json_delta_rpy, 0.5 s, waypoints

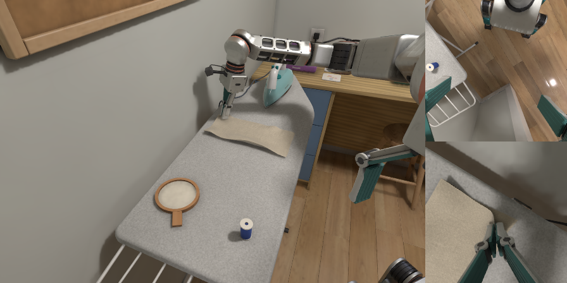R 329 -795 902, 18 -7 -98, -4 -100 7, 2. L 414 -65 1155, 0 0 -100, 0 100 0, 144. Camera 660 4 1422, -26 -76 -60, -94 35 -4

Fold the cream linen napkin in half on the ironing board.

{"right": {"position": {"x": -0.8, "y": -17.5, "z": 16.1}, "rotation": {"roll": -3.7, "pitch": 0.3, "yaw": -0.1}, "grip": 0.28}, "left": {"position": {"x": 0.1, "y": 0.1, "z": -0.2}}}
